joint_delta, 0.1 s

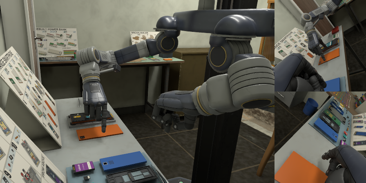R joints 19 71 -76 82 88 -70 -34, 465 54 42, 2 -1 -100, -2 100 -1, 71, tips 15 -12 123, 15 104 124, 6 44 79, -10 40 66, -21 39 60. L joints 97 71 -71 96 127 -90 -67, 356 332 134, 12 -32 -94, -32 88 -34, 0, tips 21 -44 81, 17 -48 125, 6 -44 75, -10 -40 66, -22 -39 60. Torso joints 468. Base. Camera 611 757 380, -36 -88 -30, -93 36 3

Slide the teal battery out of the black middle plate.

R504501502504502496500492t500508501i500492501m500500496r500500500l500500500 Lt500500500i500499500m500500500r500501500l500501500 B500500500
